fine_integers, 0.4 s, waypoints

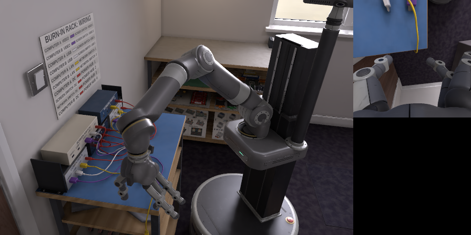R 652 237 54, -2 2 -100, -73 68 3, 89, tips 0 -64 176, 30 123 158, 0 48 177, -30 125 157. Base. Camera 811 855 756, -34 -78 -52, -92 38 3
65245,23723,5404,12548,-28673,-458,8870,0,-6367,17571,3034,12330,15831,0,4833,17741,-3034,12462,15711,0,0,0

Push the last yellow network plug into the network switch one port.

64355,23713,5066,13202,-28244,-816,5603,0,-4888,17488,3034,12470,15697,0,2857,16015,-3034,12469,15721,12,0,3
